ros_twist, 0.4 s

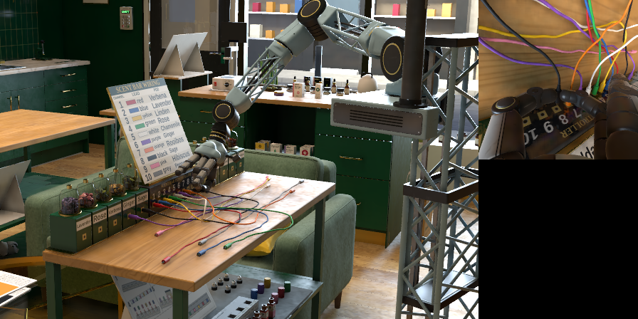R 682 246 921, -6 52 -85, -29 81 52, 4, tips 0 -14 158, 30 104 173, 0 13 160, -30 126 156. Base. Camera -1015 1937 1569, 65 -73 -22, -74 -67 2

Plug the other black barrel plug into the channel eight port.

twist: {linear: {x: 0.020, y: 0.006, z: 0.000}, angular: {x: -0.01, y: 0.01, z: 0.00}}
gripper: {position: 0.000}
thumb: {thumb_x: 0.000, thumb_y: 0.000, thumb_z: 0.000}
index: {index_x: 0.000, index_y: 0.000, index_z: 0.000}
middle: {middle_x: 0.000, middle_y: 0.000, middle_z: 0.000}
ring: {ring_x: 0.000, ring_y: 0.000, ring_z: 0.000}
cmd_vel: {linear: {x: 0.000, y: 0.000}, angular: {z: 0.000}}
